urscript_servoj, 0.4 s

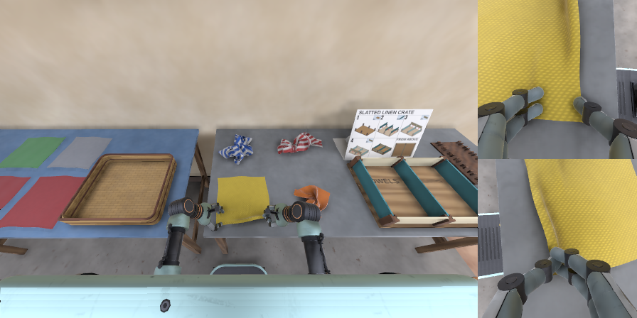R joints -19 -4 112 20 -79 0, 368 -130 50, 25 39 -89, 97 -10 23, 0, tips 0 -3 145, 12 -1 146, -12 4 147. L joints -13 -6 101 25 -81 -2, 371 89 20, 13 -50 -86, -99 -7 -11, 37, tips 0 29 146, 12 -25 147, -12 -26 147. Torso joints 812. Base. Head 0 52. Camera 125 0 787, 62 0 -79, 0 -100 0
servoj([-0.3339, -0.0684, 1.9625, 0.3537, -1.3851, -0.0013]) # right
rq_move(255) # right
set_thumb([0.000, -0.003, 0.145]) # right
set_index([0.012, -0.001, 0.146]) # right
set_middle([-0.012, 0.004, 0.147]) # right
servoj([-0.2298, -0.1077, 1.7576, 0.4294, -1.4099, -0.0398]) # left
rq_move(180) # left
set_thumb([0.000, 0.029, 0.146]) # left
set_index([0.012, -0.025, 0.147]) # left
set_middle([-0.012, -0.026, 0.147]) # left
set_torso([0.812])
set_base([0.000, 0.000, 0.0000])
set_head([-0.0019, 0.9083])

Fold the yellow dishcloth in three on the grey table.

servoj([-0.3334, -0.0689, 1.9632, 0.3530, -1.3865, -0.0009]) # right
set_thumb([0.000, 0.010, 0.138]) # right
set_index([0.012, -0.011, 0.141]) # right
set_middle([-0.012, -0.010, 0.141]) # right
servoj([-0.2412, -0.1125, 1.7572, 0.4246, -1.3581, -0.0512]) # left
rq_move(231) # left
set_thumb([0.000, 0.012, 0.142]) # left
set_index([0.012, -0.010, 0.144]) # left
set_middle([-0.012, -0.012, 0.144]) # left
